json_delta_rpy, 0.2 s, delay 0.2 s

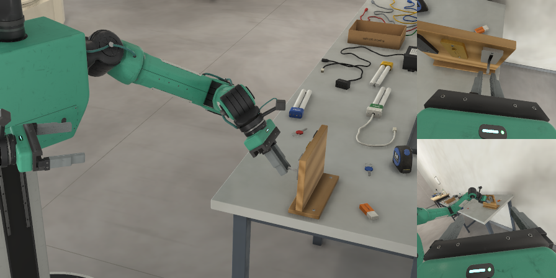R 460 -98 1153, 35 93 -7, 93 -35 -13, 110. L 621 417 957, 58 25 -77, 40 -92 1, 18. Base. Camera 1593 -782 1825, -64 62 -46, 69 72 1

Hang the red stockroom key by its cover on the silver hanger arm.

{"left": {"position": {"x": -15.9, "y": -2.5, "z": 2.6}, "rotation": {"roll": 0.0, "pitch": 0.2, "yaw": 1.0}, "grip": 0.33}}
